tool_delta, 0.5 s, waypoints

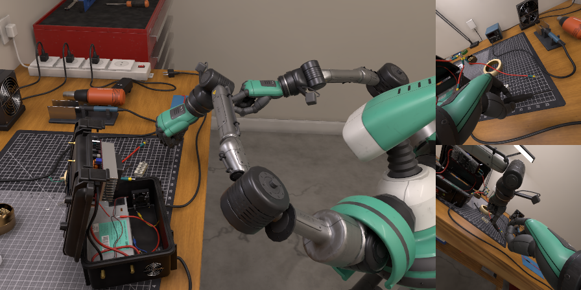R 76 569 966, -50 86 -4, -86 -50 -7, 0, tips 33 78 94, 29 110 121, 5 40 64, -10 37 59, -22 37 55. L -99 613 907, -4 97 22, 98 -1 21, 3, tips 16 -36 124, 16 -62 125, 7 -45 63, -10 -43 56, -22 -42 51. Camera 685, 2 56 83, 100 -3 0

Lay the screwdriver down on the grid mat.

R500500500500499500500t499500500i500500500m500500500r500500500l500500500 L476499542500477500497t501484494i502516494m500501501r501501501l501500501
